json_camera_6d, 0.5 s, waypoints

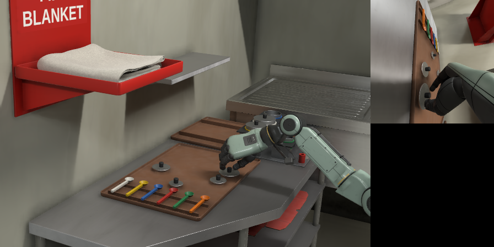R 149 141 1853, -32 54 78, -94 -4 -35, 13, tips 19 33 149, 20 79 150, 8 52 90, -14 48 80. Base. Camera 716, 5 -95 -30
{"arm": {"position": [0.149, 0.141, 1.853], "rotation": [0.162, 0.839, -0.520, -0.935, -0.038, -0.352], "gripper": 0.013, "thumb": [0.019, 0.033, 0.149], "index": [0.020, 0.079, 0.150], "middle": [0.008, 0.052, 0.090], "ring": [-0.014, 0.048, 0.080]}, "base": [0.000, 0.000, 0.000]}

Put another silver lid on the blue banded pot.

{"arm": {"position": [0.148, 0.144, 1.854], "rotation": [0.166, 0.840, -0.517, -0.936, -0.030, -0.350], "gripper": 0.013, "thumb": [0.020, 0.034, 0.149], "index": [0.020, 0.079, 0.150], "middle": [0.008, 0.052, 0.090], "ring": [-0.013, 0.048, 0.080]}, "base": [0.000, 0.000, 0.000]}
